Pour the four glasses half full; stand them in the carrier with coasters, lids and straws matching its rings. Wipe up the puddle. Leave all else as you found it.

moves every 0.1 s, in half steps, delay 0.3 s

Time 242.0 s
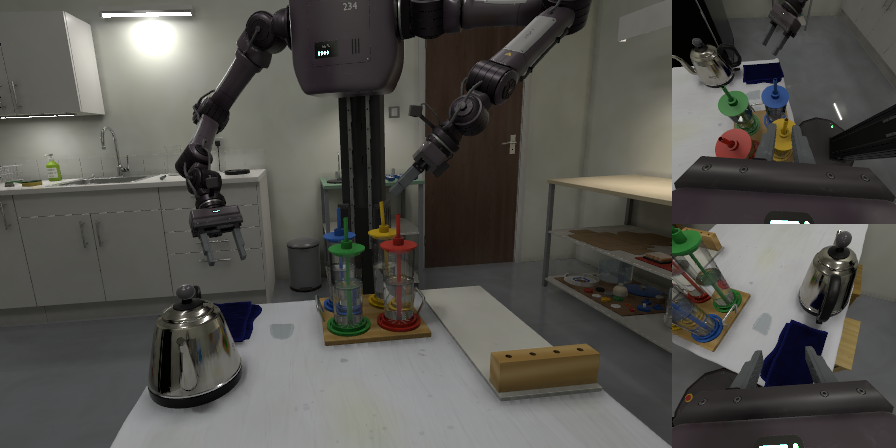C514 R436574461535576445416499446060e402488570 L529536466430571511516500599021e627444493

R508568469504498504500 L506480502
R505544482
hold
R498500504
hold
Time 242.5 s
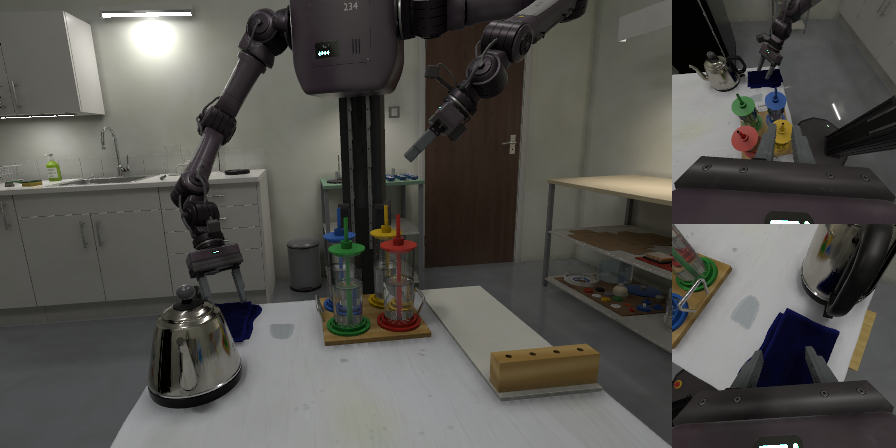C514 R437595451533583455419500441060e412496547 L536520466430571511516500599021e633435505

hold
hold
hold
hold
R500500500 L498500500
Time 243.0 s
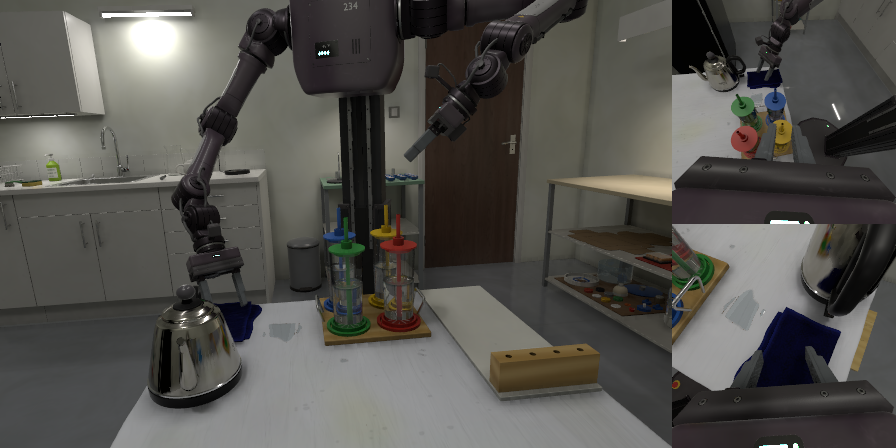C514 R437596451533583455419500441060e414496546 L536520466430571511516500599021e633434505

hold
hold
hold
R500518502
R500538504
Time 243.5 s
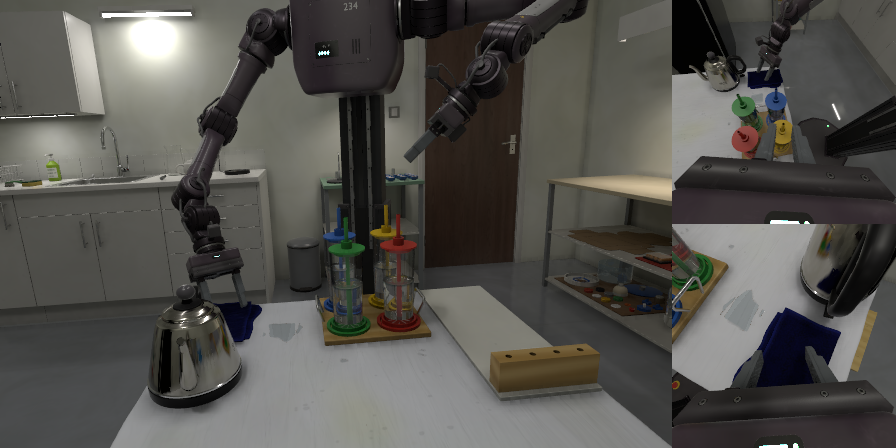C514 R437596451533583455419500441060e414496545 L535520465430571511516500599021e633435504

R500534504
R504518502
R528508504
R553506508
R569506509
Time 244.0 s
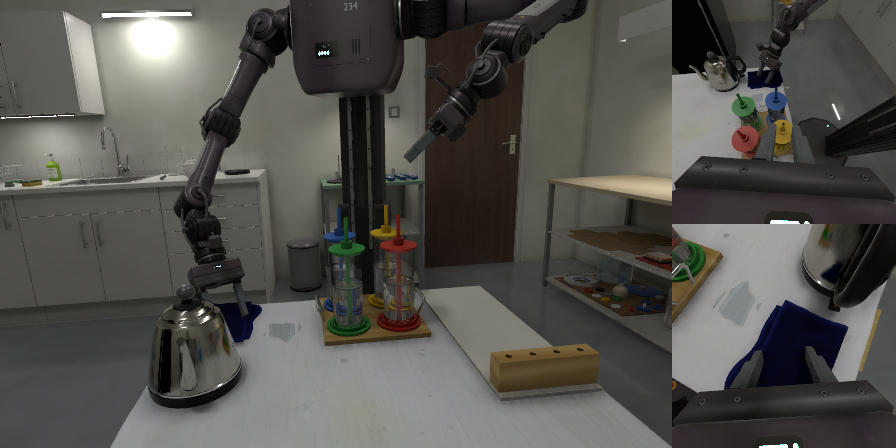C514 R437602451533583455419500441060e417497542 L535520465430571511516500599021e633435504

R571506507
R573506505
R572506503
R572506501
R568506497
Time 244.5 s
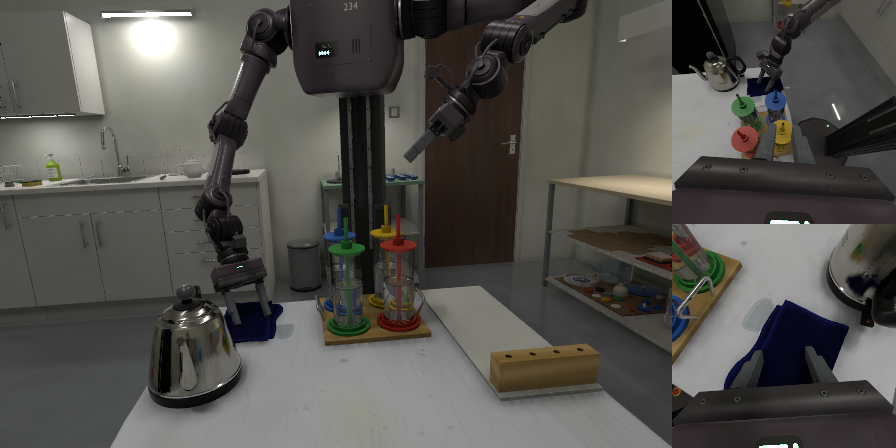C514 R451602451533583454419499441060e421500543 L535520466430571511516500599021e633435504

R556506494
R543506489
R525506478
R510506469
R492506470
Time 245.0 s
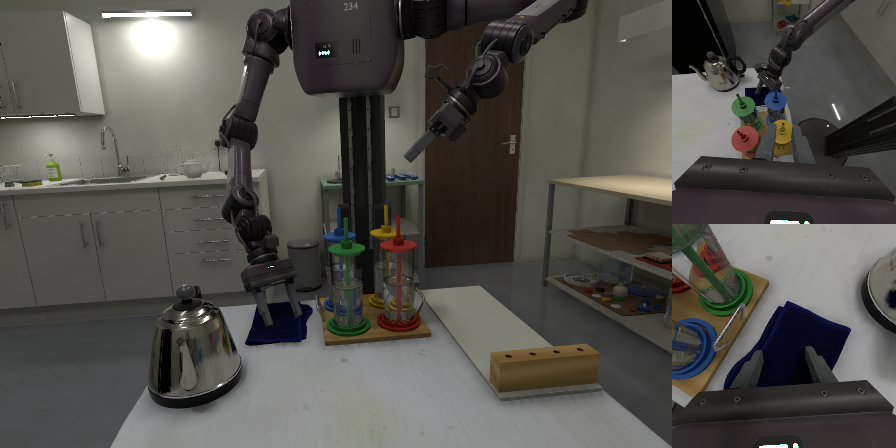C514 R468602448533583454419500441060e429503542 L535520465430571511516500599021e633435504

R476506478
R464506495
R461506513
R470506532
R485506545
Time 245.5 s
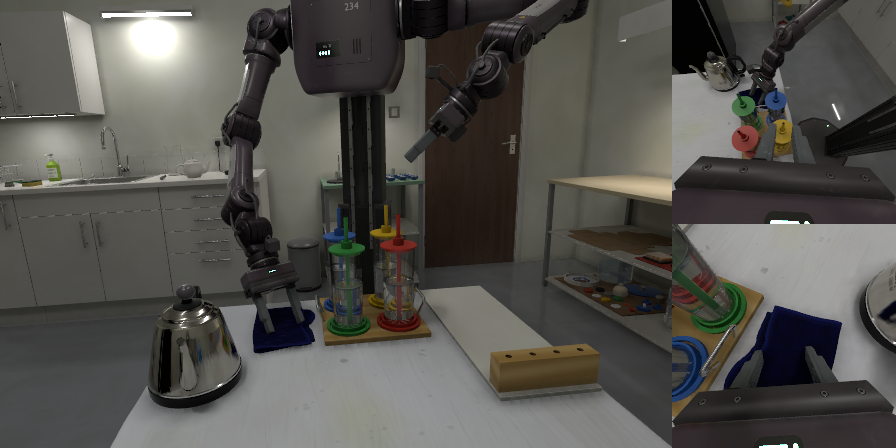C514 R468602441533583454419500441060e432502534 L536520465430571511516500599021e633435504

R505506544
R520506535
R531506516
R532506498
R525506478
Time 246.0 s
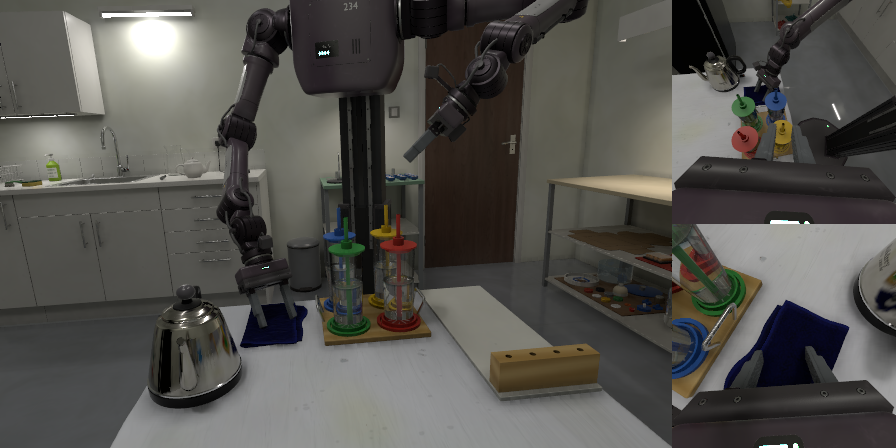C514 R465602448533582454419500441060e428502541 L535520465430571511516500599021e633435504

R510506469
R492506468
R474506478
R464506495
R461506515
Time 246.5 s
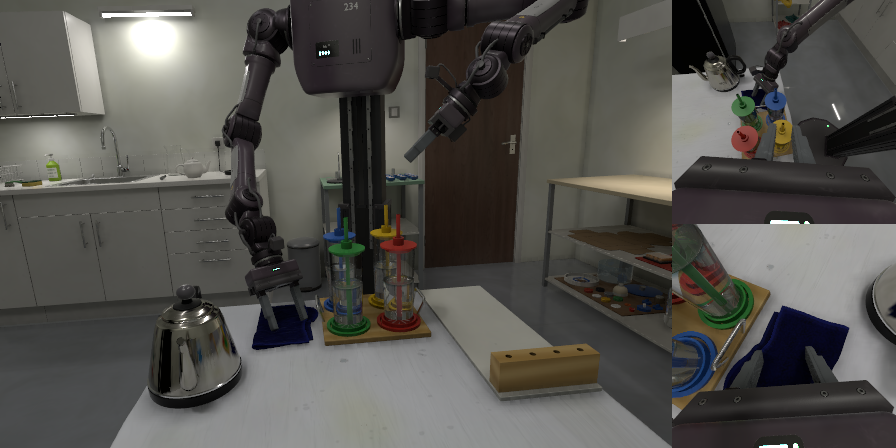C514 R470602444533583454419500441060e432503537 L536520466430571511516500599021e633435504

R472506532
R487506543
R505506544
R520506535
R529506516
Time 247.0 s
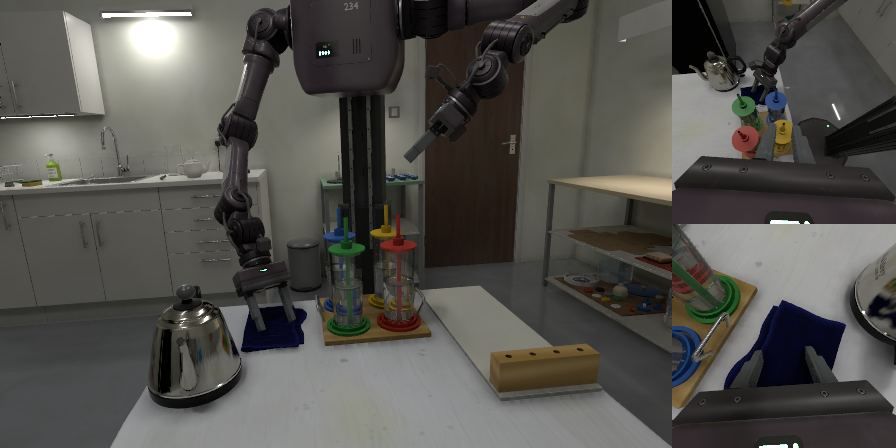C514 R464602444533582454419500441060e430502537 L535520465430571511516500599021e633435504

R526506500
R488506503
R447506514
R421506518
R415506518
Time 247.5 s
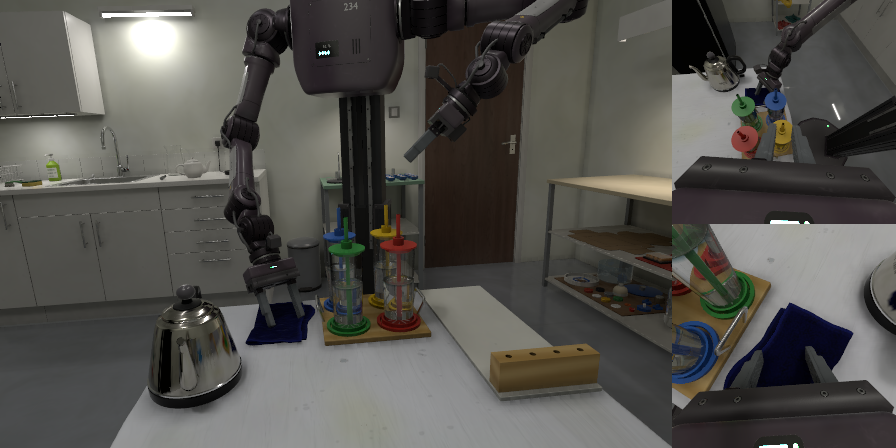C514 R468602448533583454419500441060e430503542 L536520465430571511516500599021e633435504

R415506514
R418506510
R420506504
R424506501
R450506503
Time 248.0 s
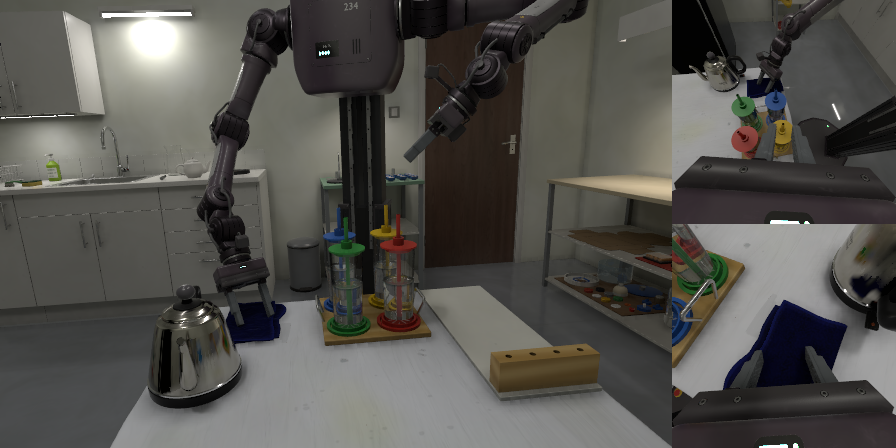C514 R449602451533582454419500441060e422501543 L535520466430571511516500599021e633435504

R476506506
hold
hold
R495468508
R493432513500502500500e455486549
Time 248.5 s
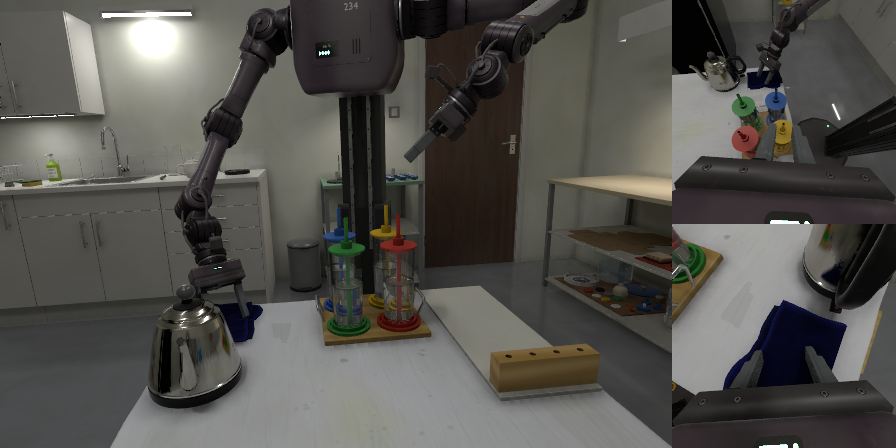C514 R437602450533582454419500441060e418498541 L536520465430571511516500599021e633435504

R490416525496504496500e448478564
R489420543494504494500e455476575
R486424551492504495500
R484428555489506493500
R482430555489506491500
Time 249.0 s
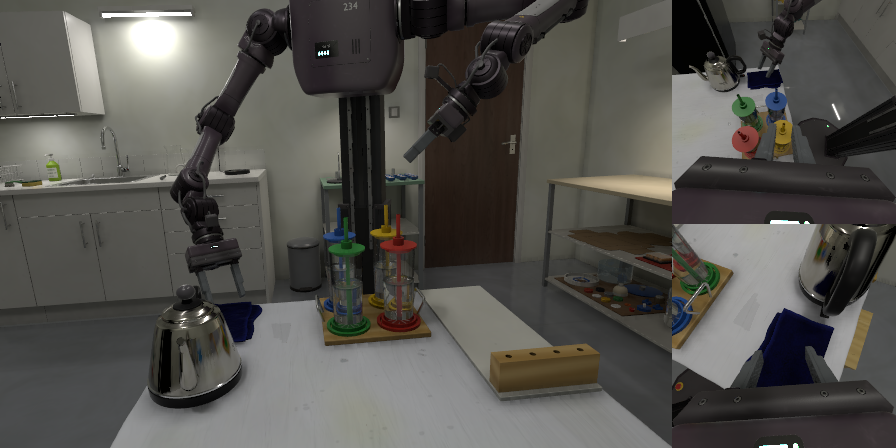C514 R435589454533581452418500443060e411495551 L535520465430571511516500599021e633435504

R484436551489506493500
R492460531
R499486512498500498500
hold
hold
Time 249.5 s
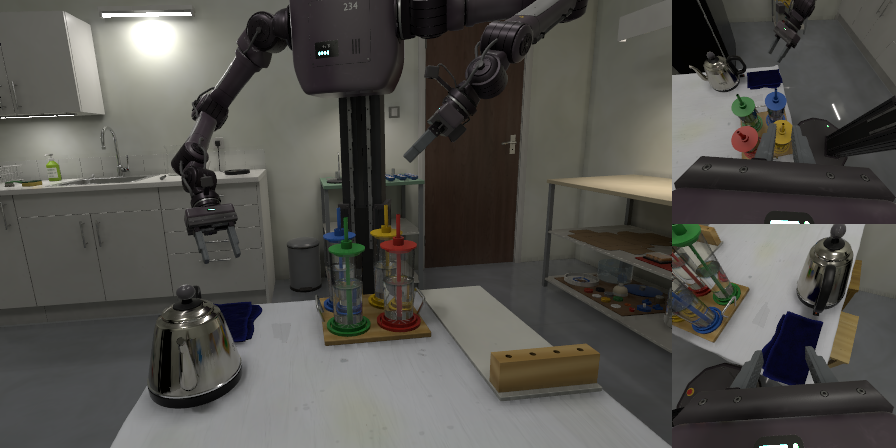C514 R432572467535575444415500447060e400485573 L535520465430571511516500599021e633435504

hold
hold
hold
hold
hold
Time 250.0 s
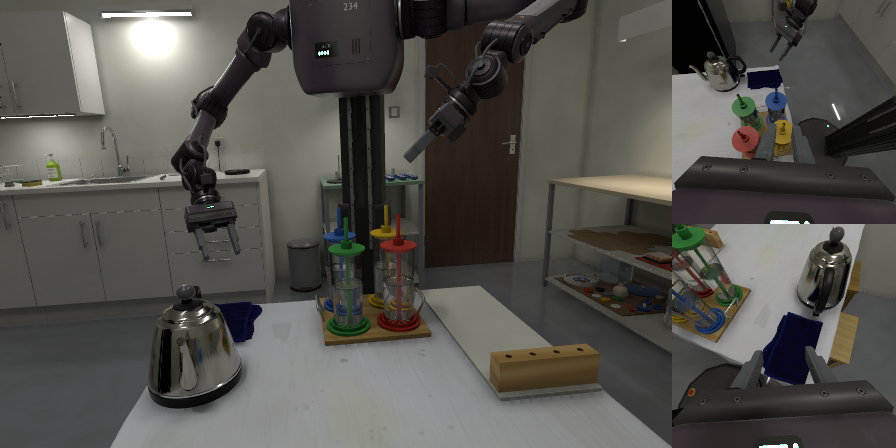C514 R431570468535575444415500447060e400484574 L535520465430571511516500599021e633435504

hold
hold
hold
hold
hold
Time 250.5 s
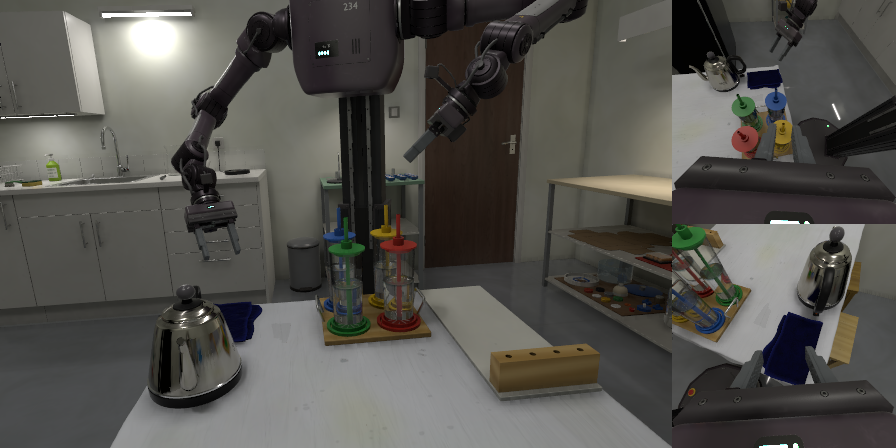C514 R431570468535575444415500447060e400484574 L535520465430571511516500599021e633435504

hold
hold
hold
hold
hold
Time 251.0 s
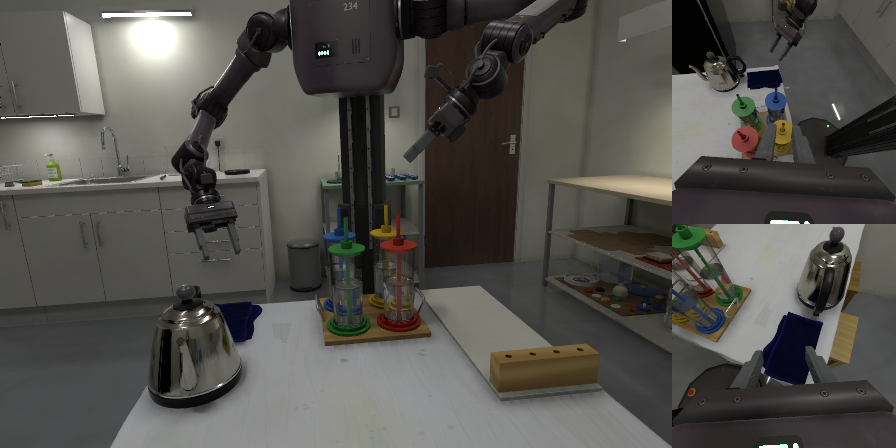C514 R431570468535575444415500447060e400484574 L535520465430571511516500599021e633435504

done
